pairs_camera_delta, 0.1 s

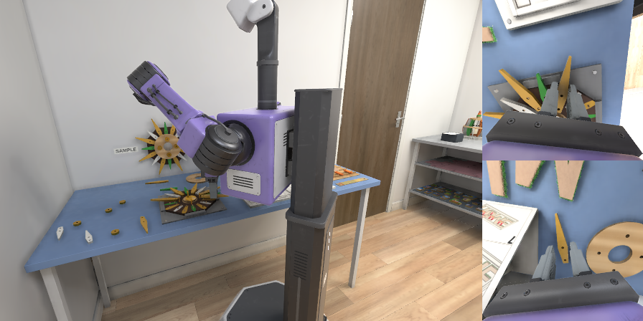R -119 43 1273, 11 93 35, -74 31 -59, 30. L -115 141 961, 2 96 29, 1 29 -96, 21. Base. Camera 455, -2 -96 -29

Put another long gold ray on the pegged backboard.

R: position x=+1 y=+2 z=+1 | L: position x=+0 y=+1 z=+0 grip=-20 | base forward=+0 left=+0 turn_left=+0.0
